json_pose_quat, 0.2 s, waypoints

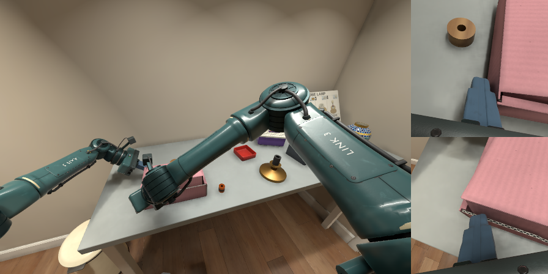R 434 86 83, 52 32 -79, 52 -86 -2, 0. L 610 104 41, 0 -74 -67, -100 0 -1, 0. Base. Head -14 31. Camera 117 -22 479, 83 -21 -52, -25 -97 0
{"right": {"position": [0.434, 0.086, 0.083], "rotation": [0.093, -0.913, -0.251, -0.308], "gripper": 0.000}, "left": {"position": [0.610, 0.104, 0.041], "rotation": [0.285, 0.644, -0.648, 0.290], "gripper": 0.000}, "base": [0.000, 0.000, 0.000], "head": [-0.248, 0.545]}

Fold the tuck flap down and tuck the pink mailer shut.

{"right": {"position": [0.423, 0.084, 0.088], "rotation": [0.094, -0.911, -0.248, -0.317]}, "left": {"rotation": [0.289, 0.647, -0.643, 0.290]}}
